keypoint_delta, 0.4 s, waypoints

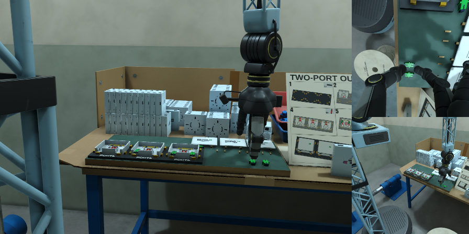R 222 272 853, -1 100 0, 13 0 99, 18, tips 0 -22 176, 30 125 156, 0 19 178, -30 125 157. Base. Camera 339, 0 21 98, 100 -1 0

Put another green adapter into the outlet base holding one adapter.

R499517500500500496501500505t500499500i500500500m500501500r500500500 B500500500
